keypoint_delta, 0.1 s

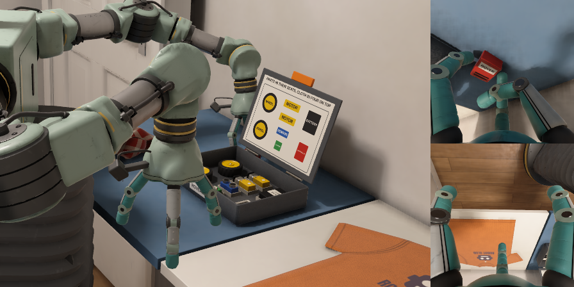R -35 513 940, 0 100 0, -9 0 100, 142, tips 0 -82 147, 71 41 147, -71 41 147. L 140 691 1732, 18 97 -19, -20 22 96, 45, tips 0 -28 102, 49 -28 146, -5 -3 146. Base. Camera 1494, 2 37 93, 100 -6 0

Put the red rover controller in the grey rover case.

R500500500500500500500500500i500500500 L501501499499502504501500496t500500499i500500500m499499500 B500500500
